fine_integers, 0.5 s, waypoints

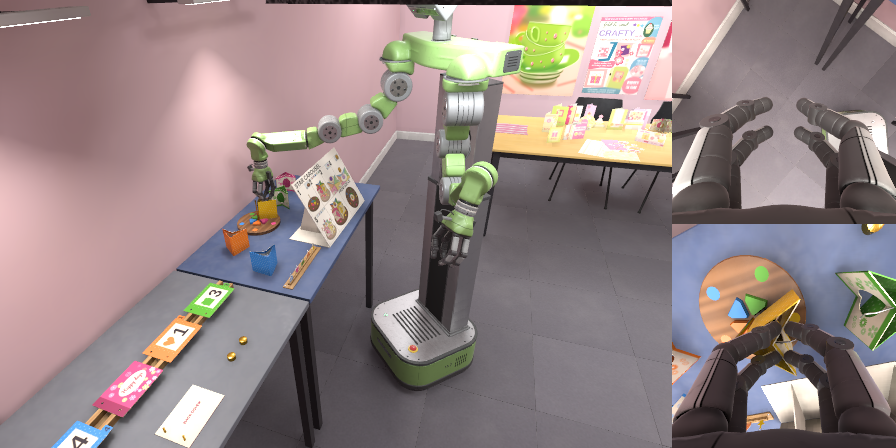R 624 -407 113, 2 2 -100, -89 -46 -3, 2, tips 19 -10 147, 18 8 146, -18 7 146, -18 -11 146. L 319 462 234, 41 4 -91, -13 -99 -11, 25, tips 18 21 147, 18 -20 146, -18 -20 146, -18 20 146. Base. Camera 967 1203 952, -33 -78 -53, -91 42 -4
62416,-40664,11335,-26609,16209,-127,192,1875,-958,14662,1842,833,14626,-1842,692,14605,-1842,-1116,14555,31887,46245,23364,-29871,2361,-6340,2488,1842,2060,14673,1842,-2028,14636,-1842,-2028,14636,-1842,2028,14636,0,0,0

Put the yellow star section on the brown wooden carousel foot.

62029,-40882,11807,-26610,16206,-111,2695,1872,-2463,14611,1842,1920,14625,-1842,1925,14598,-1842,-2803,14608,31891,46251,23359,-29877,2357,-6357,2537,1842,2080,14678,1842,-2006,14688,-1842,-2006,14688,-1842,2006,14688,22,8,1
